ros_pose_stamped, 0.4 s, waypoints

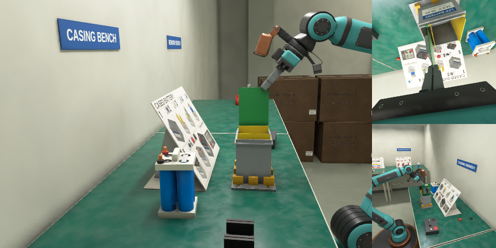R 368 48 289, 64 4 -76, -6 100 0, 1. Camera 350 1092 403, 25 -94 -22, -97 -25 -4
pose: {position: {x: 0.3677, y: 0.0478, z: 0.2889}, orientation: {x: -0.027, y: 0.939, z: 0.011, w: 0.343}}
gripper: {position: 0.0009}

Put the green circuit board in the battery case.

pose: {position: {x: 0.3676, y: 0.0473, z: 0.2227}, orientation: {x: -0.027, y: 0.939, z: 0.011, w: 0.342}}
gripper: {position: 0.0000}
